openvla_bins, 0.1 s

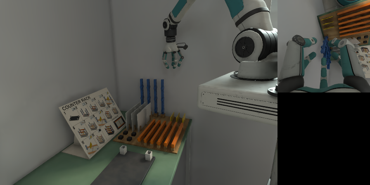R 216 -178 1148, 11 91 39, -99 9 9, 58, tips 0 -44 147, 32 -10 147, 19 27 147, -19 27 147, -32 -10 147. Base. Camera 1368, -5 -96 -26

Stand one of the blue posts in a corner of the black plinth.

119 130 138 131 140 132 70 128 131 128 128 128 128 127 128 127 129 128 127 129 129 128 128 128 128
